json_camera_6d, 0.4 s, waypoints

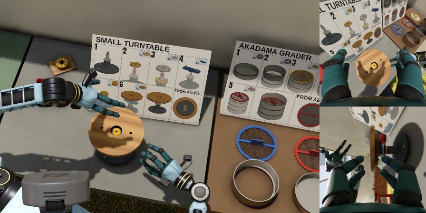R -42 161 1789, -79 -56 27, -8 53 85, 37, tips 19 -27 131, 19 27 131, -19 27 131, -19 -27 131. L -170 -27 1692, 59 7 80, 63 57 -52, 112, tips 19 66 131, 19 -66 131, -19 -66 131, -19 66 131. Base. Camera 1717, 8 -53 -84
{"right": {"position": [-0.042, 0.161, 1.789], "rotation": [0.614, -0.642, 0.460, -0.080, 0.529, 0.845], "gripper": 0.037, "thumb": [0.019, -0.027, 0.131], "index": [0.019, 0.027, 0.131], "middle": [-0.019, 0.027, 0.131], "ring": [-0.019, -0.027, 0.131]}, "left": {"position": [-0.170, -0.027, 1.692], "rotation": [0.498, -0.817, -0.290, 0.635, 0.571, -0.520], "gripper": 0.112, "thumb": [0.019, 0.066, 0.131], "index": [0.019, -0.066, 0.131], "middle": [-0.019, -0.066, 0.131], "ring": [-0.019, 0.066, 0.131]}, "base": [0.000, 0.000, 0.000]}

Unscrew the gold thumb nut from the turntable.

{"right": {"position": [-0.042, 0.162, 1.789], "rotation": [0.614, -0.642, 0.459, -0.081, 0.528, 0.846], "gripper": 0.038, "thumb": [0.019, -0.027, 0.131], "index": [0.019, 0.027, 0.131], "middle": [-0.019, 0.027, 0.131], "ring": [-0.019, -0.027, 0.131]}, "left": {"position": [-0.148, 0.023, 1.723], "rotation": [0.642, -0.719, -0.266, 0.581, 0.683, -0.443], "gripper": 0.112, "thumb": [0.019, 0.066, 0.131], "index": [0.019, -0.066, 0.131], "middle": [-0.019, -0.066, 0.131], "ring": [-0.019, 0.066, 0.131]}, "base": [0.000, 0.000, 0.000]}
